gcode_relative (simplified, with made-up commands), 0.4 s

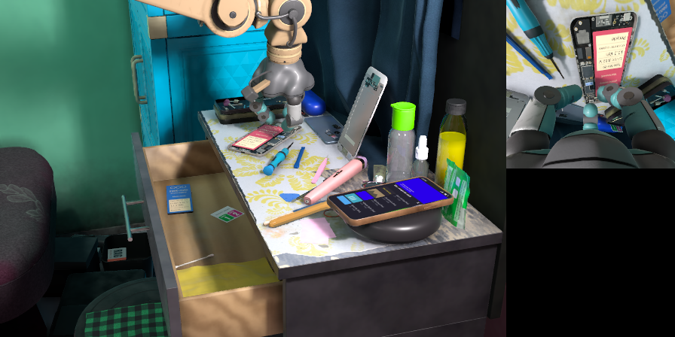R 469 638 798, -16 14 -98, -87 45 20, 24, tips 0 -24 118, 19 11 117, -19 11 117. Camera 1159 -273 1224, -58 70 -42, 77 63 -3

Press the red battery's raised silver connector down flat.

G91 G1 X-0.7 Y2.2 Z-7.9 A5.3 B1.1 C4.4 S24.5
M100 (thumb) 0.0 -2.9 3.9
M100 (index) 6.1 3.4 4.7
M100 (middle) -6.1 3.4 4.7
